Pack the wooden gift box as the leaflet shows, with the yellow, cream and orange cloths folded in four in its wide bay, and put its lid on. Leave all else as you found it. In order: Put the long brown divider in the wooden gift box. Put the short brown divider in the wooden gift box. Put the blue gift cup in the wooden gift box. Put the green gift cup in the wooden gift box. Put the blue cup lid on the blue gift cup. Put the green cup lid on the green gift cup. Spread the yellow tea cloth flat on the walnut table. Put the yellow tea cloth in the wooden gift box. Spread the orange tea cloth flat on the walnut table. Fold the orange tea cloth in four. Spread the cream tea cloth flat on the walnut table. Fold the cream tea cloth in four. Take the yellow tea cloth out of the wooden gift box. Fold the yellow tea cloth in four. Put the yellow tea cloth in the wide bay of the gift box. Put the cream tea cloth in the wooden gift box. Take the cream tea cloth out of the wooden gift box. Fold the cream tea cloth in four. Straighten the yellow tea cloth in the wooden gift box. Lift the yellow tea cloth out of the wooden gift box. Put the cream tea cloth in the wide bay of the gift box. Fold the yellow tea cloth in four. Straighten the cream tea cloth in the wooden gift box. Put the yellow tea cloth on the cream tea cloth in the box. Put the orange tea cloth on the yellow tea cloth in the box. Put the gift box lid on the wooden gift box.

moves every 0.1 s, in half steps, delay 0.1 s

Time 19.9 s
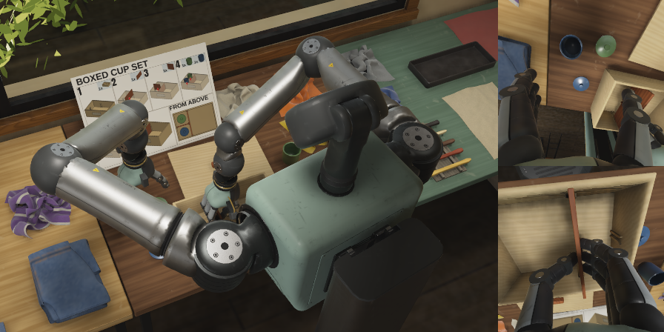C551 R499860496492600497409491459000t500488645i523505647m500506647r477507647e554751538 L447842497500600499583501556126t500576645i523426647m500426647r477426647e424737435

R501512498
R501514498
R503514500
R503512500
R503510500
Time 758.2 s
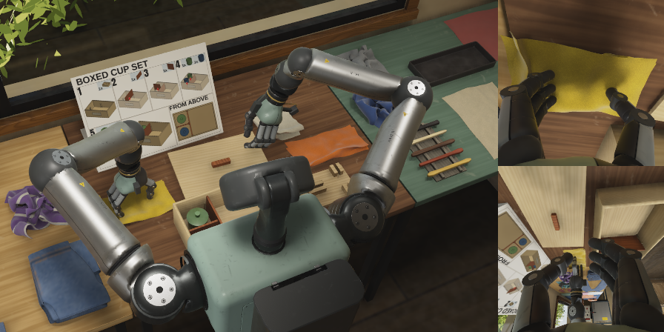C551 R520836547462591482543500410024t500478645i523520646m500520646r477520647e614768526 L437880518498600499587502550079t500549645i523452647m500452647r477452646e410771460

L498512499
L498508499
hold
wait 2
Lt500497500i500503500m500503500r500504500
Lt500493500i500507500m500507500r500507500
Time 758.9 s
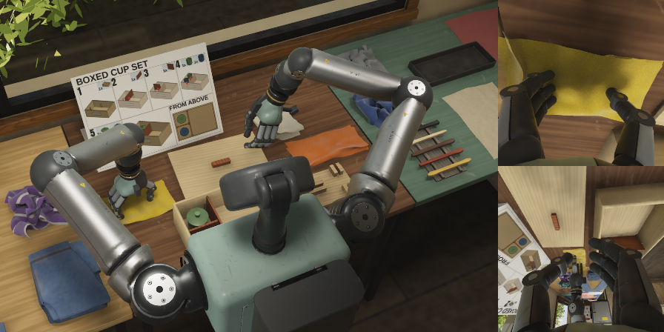C551 R520836547462591482543500410024t500478645i523520646m500520646r477520647e614768526 L436883518498600499587502550079t500549645i523452647m500452647r477453646e410773460

Lt500490500i500510500m500510500r500510500
Lt500489500i500512500m500512500r500512500
Lt500491500i500512500m500512500r500512500
Lt500491500i500512500m500512500r500512500
Lt500490500i500512500m500512500r500512500
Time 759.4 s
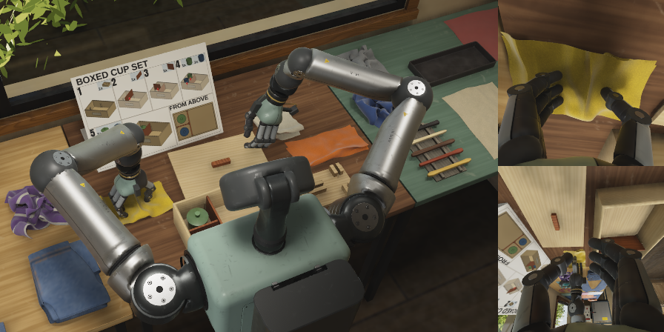C551 R520836547462591482543500410024t500478645i523520646m500520646r477520647e614768526 L436882518498600499587502550054t500539645i523467647m500467647r477467647e410773460

Lt500488500i500512500m500512500r500512500
Lt500488500i500505500m500505500r500505500
Lt500488500i500506500m500505500r500505500
Lt500497500i500502500r500502500
Lt500495498i500505499m500505499r500505499
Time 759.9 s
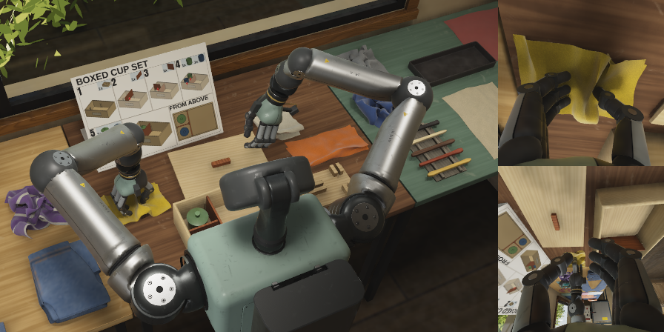C551 R520836547462591482543500410024t500478645i523520646m500520646r477520647e614768526 L437882518499600499587502550031t500526645i523477647m500477647r477478647e410773460

Lt500493498i500507499m500507499r500507499
Lr500506499
hold
Lt500496499i500504500m500504500r500503500
Lt500498500
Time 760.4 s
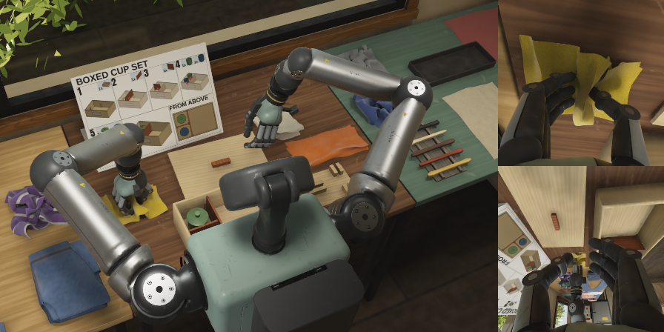C551 R520836547463591482543500410024t500478645i523520646m500520646r477520647e614768526 L436883518498600499587502550019t500520643i523483646m500484646r477484646e410773460

Lt500500501m500502500
hold
hold
Lt500501501
Lt500502501
Lm500500501r500500501
hold
hold
Lr500501500
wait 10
Lt500498500i500502500m500502500r500502500
Lt500495498i500503499m500504499r500503499
Lt500493498i500504499m500505499r500504499
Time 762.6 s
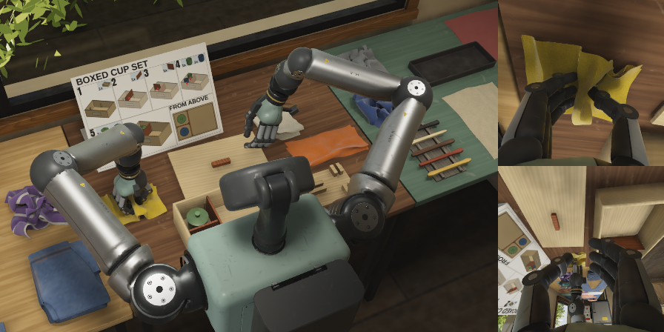C551 R520836547462591482543500410024t500478645i523520646m500520646r477520647e614768526 L436882518498600499587502550014t500518644i523487646m500487646r477487646e410773460

Li500504499r500504499
Lt500495499
Li500503500m500502500r500503500
Lt500497499m500503500
Li500502500r500502500
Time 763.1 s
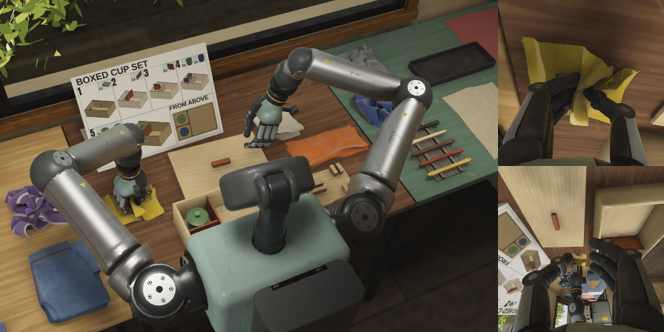C551 R520836547462591482543500410024t500478645i523520646m500520646r477520647e614768526 L436883518498600499587502550003t500512642i523491645m500491646r477492645e410773460

Lt500497500i500502500r500502500
Li500502500
Li500502500m500503500r500502500
Lt500497499i500503500m500503499r500502500
Lt500496499m500504499r500502500
Lr500502500
Lm500504499r500502499
Li500503499
Lt500495498r500502499
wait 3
L500492497
L500484497
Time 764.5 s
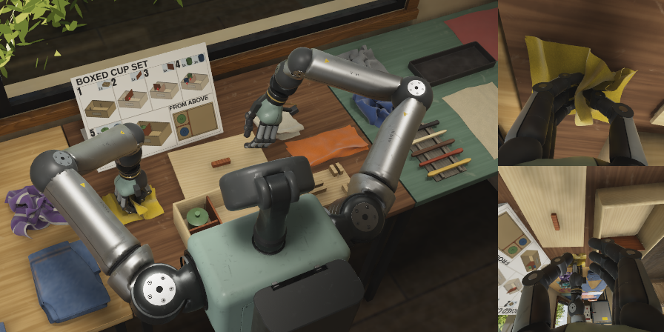C551 R520836547462591482543500410024t500478645i523520646m500520646r477520647e614768526 L437882518498600499587502550001t500511643i523495646m500492646r477496645e410772460

L500476497m500504499
L500468497
L500466497m500505499
L501470498
L501476498
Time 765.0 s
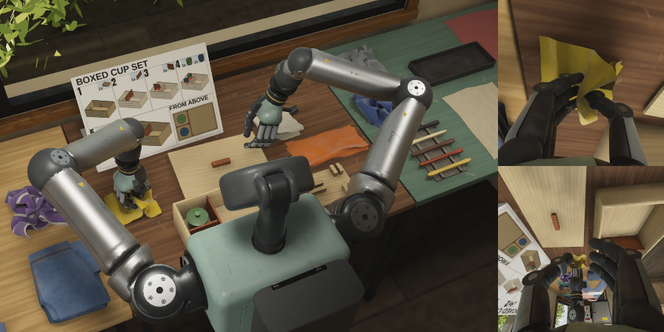C551 R520836547462591482543500410024t500478645i523520646m500520646r477520647e614768526 L436875518498600499587502550001t500511643i523495645m500492647r477496645e410768458

L500482497m500505498r500501500
L500490497
L498496499
hold
hold
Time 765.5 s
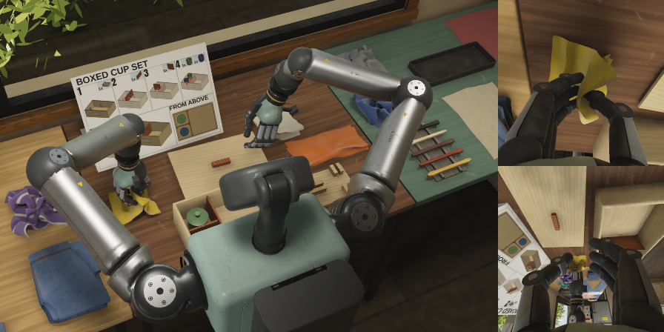C551 R520836547462591482543500410024t500478645i523520646m500520646r477520647e614768526 L437872518498600499587502550001t500511643i523495645m500492647r477497645e410767458

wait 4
L500492497
L501486498
L501480498
L502474497
L502466497
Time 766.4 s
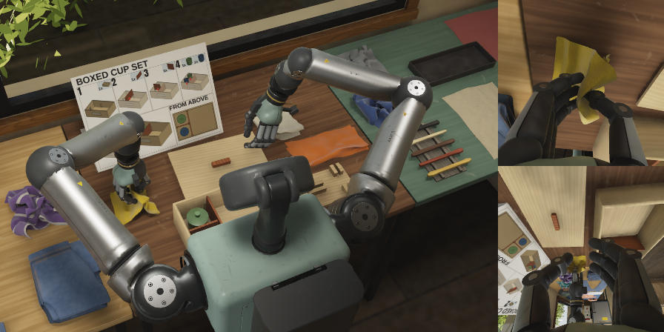C551 R520836547463591482543500410024t500478645i523520646m500520646r477520647e614768526 L437870518498600499587502550001t500511643i523495645m500492647r477497645e410766457

L503462500
L503458500
L504460498
L501464498e508478496
L501468498e510480497
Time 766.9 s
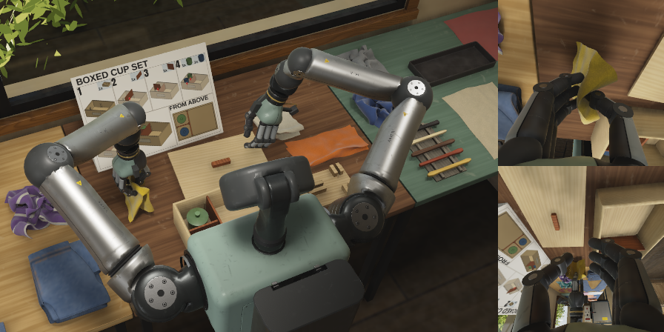C551 R520836547462591482543500410024t500478645i523520646m500520646r477520647e614768526 L437859519498600499587502550001t500511643i523495645m500492647r477497645e411759455

L501474498
L502480497
L501484498
L500488497
L500492497
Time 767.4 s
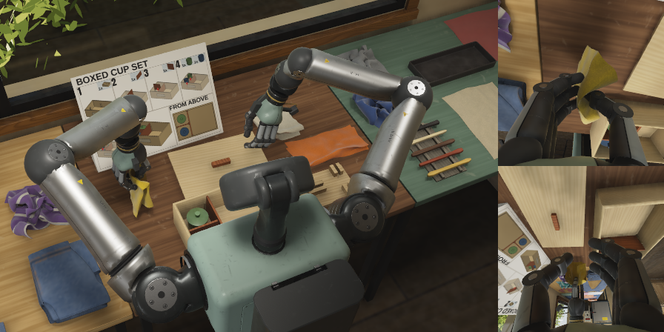C551 R520836547462591482543500410024t500478645i523520646m500520646r477520647e614768526 L438853519498600499587502550001t500511643i523495645m500492647r477497645e412756454

hold
hold
hold
hold
hold
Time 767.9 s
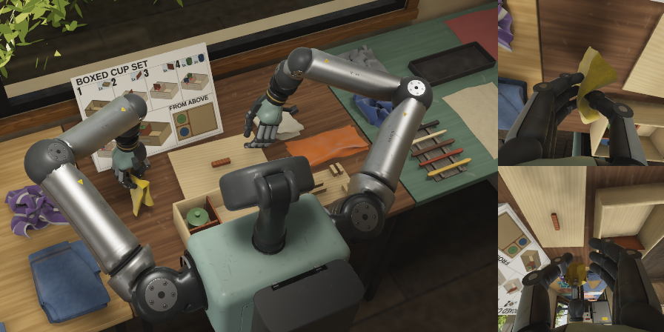C551 R520836547462591482543500410024t500478645i523520646m500520646r477520647e614768526 L438853519498600499587502550001t500511643i523495645m500492647r477497645e412756454

hold
hold
hold
hold
hold
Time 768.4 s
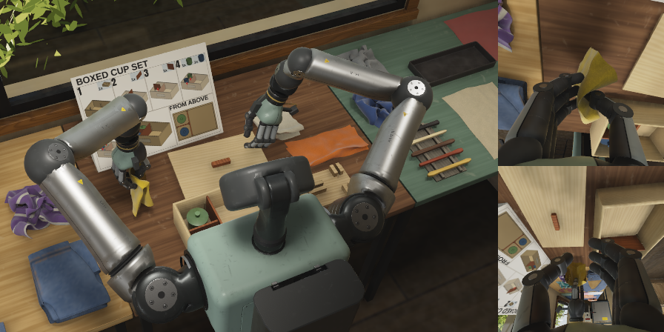C551 R520836547462591482543500410024t500478645i523520646m500520646r477520647e614768526 L438853519498600499587502550001t500511643i523495645m500492647r477497645e412756454

hold
hold
hold
hold
hold
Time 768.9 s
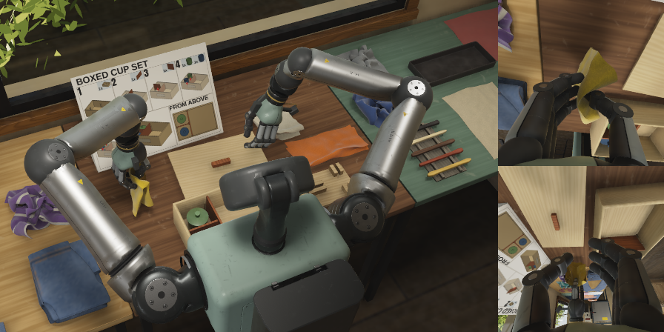C551 R520836547462591482543500410024t500478645i523520646m500520646r477520647e614768526 L438853519498600499587502550001t500511643i523495645m500492647r477497645e412756454

R501498498 L501496498
R507496501 L505490497
R513494503 L512482497
R519490508501500498500 L520472498501502498500
R527488511 L527462498
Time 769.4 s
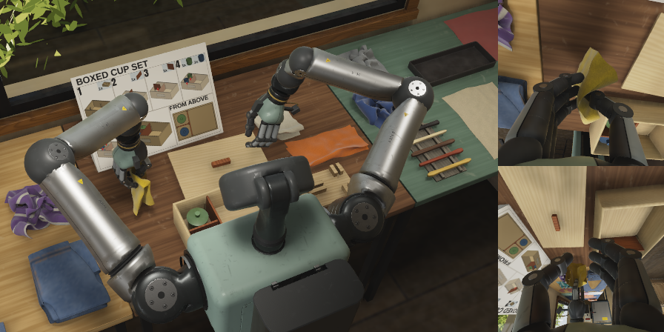C551 R522835547462591482543500410024t500478645i523520646m500520646r477520647e615768525 L439851519498600499587502550001t500511643i523495645m500492647r477497645e413755453

R534486514502500497500 L532454498
R540484517504500495500e509484489 L541448497501502498500
R543482516502500494500e507474485 L545452497e526470503
R542482515502500494500e508478486 L550460498500502497500e536464503
R542486515e508480486 L557470499501502496500e533472506
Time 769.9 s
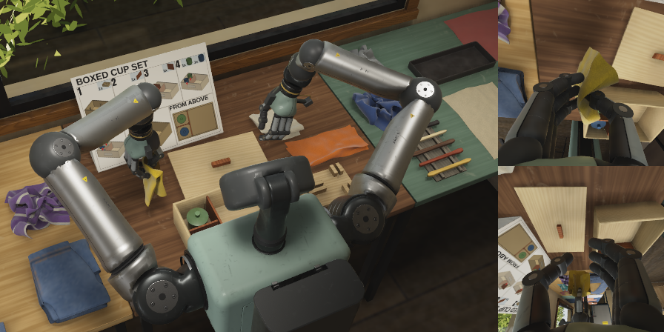C551 R533831552466593484543500410024t500478645i523520646m500520646r477520647e620764521 L450838519500600500588500548001t500511643i523495645m500492647r477497645e419746453

R543488513501500496500e506478487 L561476500
R541488512502500494500e507484488 L564484500502502497500
R540488511504500495500e507492491 L565488498501502496500
R541488512504500495500e510494490 L568490498501502496500
R540488511502500494500e505486491 L568490500504502495500
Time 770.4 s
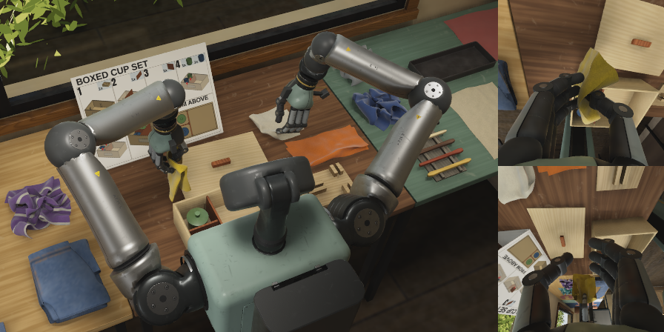C551 R543829556469594485543500410024t500478645i523520646m500520646r477520647e623761518 L466834519502600501588498547001t500511643i523495645m500492647r477497645e425744456

R541488509502500494500e503480487 L570492499504502495500
R541488509e504484488 L568492498501502496500
R541488509501500496500 L567490499501502496500
R540488511502500494500 L567490499501502496500
R541488512504500495500 L567492499502502497500
